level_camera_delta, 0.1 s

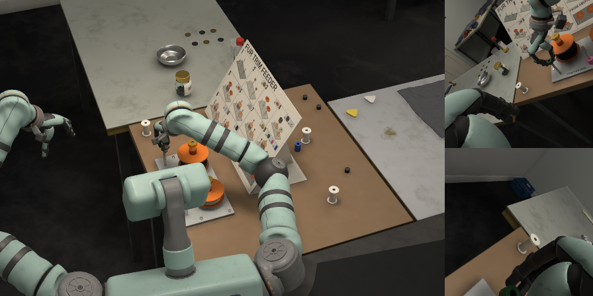R -172 1339 1446, 0 100 0, -49 0 87, 12, tips 13 26 104, 18 51 106, 3 50 105. L -425 1176 1280, 0 100 -1, -54 0 -84, 81, tips 13 11 103, 18 -89 104, 4 -89 106. Base. Camera 1428, 0 68 73, 100 0 0

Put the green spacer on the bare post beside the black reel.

R499505500500500500488t501512496i499492498m500496498 L500500500t500500500i500501500m500500500 B500500500
